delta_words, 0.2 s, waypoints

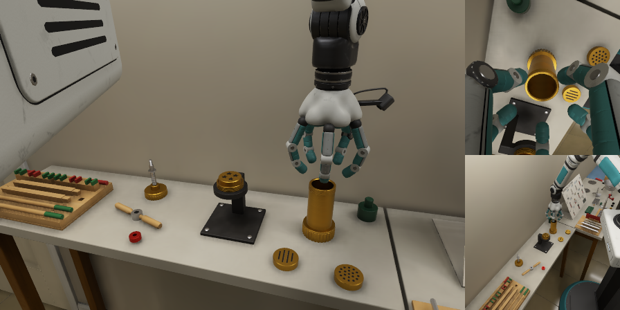R 163 270 517, 0 100 0, -79 0 -62, 66, tips 0 -41 146, 39 -13 147, 24 33 147, -24 33 147, -39 -13 147. Base. Camera 433, -2 42 91, 100 5 0

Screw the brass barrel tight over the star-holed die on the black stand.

R left 1 down 21t500500500i500500500m500500500r501500500l500500500 B500500500
